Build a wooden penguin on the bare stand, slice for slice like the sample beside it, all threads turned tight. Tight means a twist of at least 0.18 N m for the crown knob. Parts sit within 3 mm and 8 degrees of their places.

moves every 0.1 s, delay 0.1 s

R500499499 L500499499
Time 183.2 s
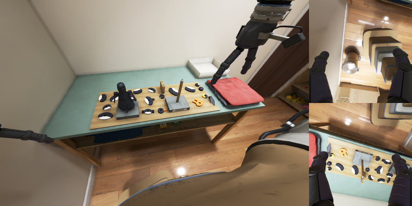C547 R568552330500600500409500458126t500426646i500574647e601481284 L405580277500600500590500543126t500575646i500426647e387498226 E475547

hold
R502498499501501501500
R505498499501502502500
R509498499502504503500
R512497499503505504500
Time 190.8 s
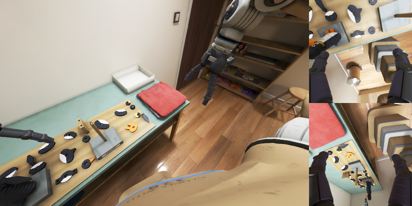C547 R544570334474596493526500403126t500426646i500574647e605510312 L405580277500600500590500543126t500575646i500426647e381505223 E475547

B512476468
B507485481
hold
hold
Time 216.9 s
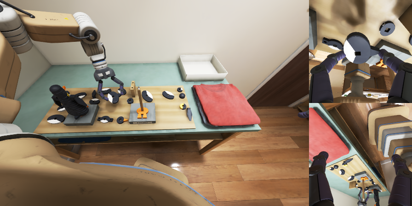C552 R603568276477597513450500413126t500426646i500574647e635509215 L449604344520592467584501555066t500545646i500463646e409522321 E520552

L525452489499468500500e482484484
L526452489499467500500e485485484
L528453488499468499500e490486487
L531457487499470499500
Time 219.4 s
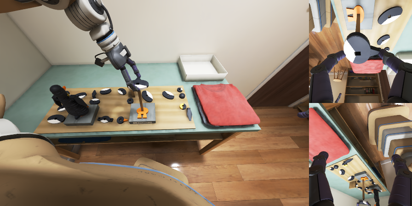C552 R603568276477597513450500413126t500426646i500574647e635509216 L486573332539592500496501600066t500545646i500463646e406510315 E520552

L500507498
L499508499
L499510499e502502501
L499514499
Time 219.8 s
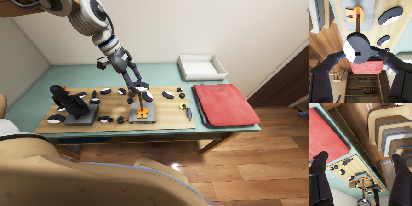C552 R603568276477596513450500413126t500426646i500574647e635509216 L486576332539592501496501600065t500545646i500463646e406511316 E520552

L499518499
L499526499
L499534499
L499540499
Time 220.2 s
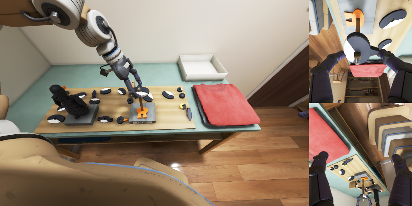C552 R603568276477596513450500413126t500426646i500574647e635509216 L486584332539592501496501600066t500545646i500463646e406514317 E520552

L499540499
L499540499
L499539499e505518507
L499533499e506517506
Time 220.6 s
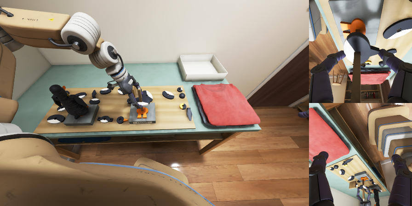C552 R603568276477597513450500413126t500426646i500574647e635509216 L486602332539592501496501600066t500545646i500463646e407524321 E520552

L499527499e505515505
L499518499e503510503
L499512499e503507502
L499506499e502505501
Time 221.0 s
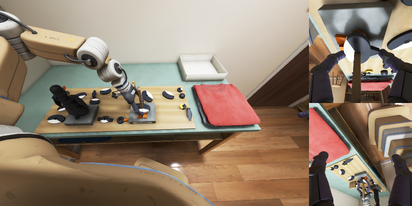C552 R603568276477597513450500413126t500426646i500574647e635509216 L486614331539592501496501600065t500545646i500463646e408530323 E520552

L499504499e502505501
L499502499
hold
hold
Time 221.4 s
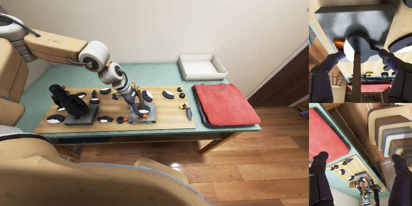C552 R603568276477596513450500413126t500426646i500574647e635508216 L486617331539592501496500600065t500545646i500463646e408531323 E520552

hold
Lt500488499i500517497
Lt500499500i500501500
Lt500502500i500498500
Lt500504500i500496500
Lt500507500i500490500
Lt500507500i500489500
L500498499t500502500i500493500
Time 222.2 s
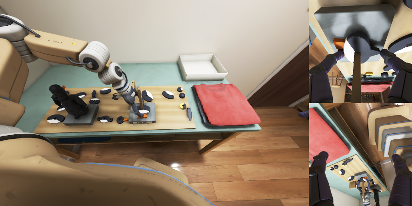C552 R603568276477597513450500413126t500426646i500574647e635508216 L486617331539592501496500600075t500549646i500458646e408531323 E520552

Lt500498500
hold
hold
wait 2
L495496499
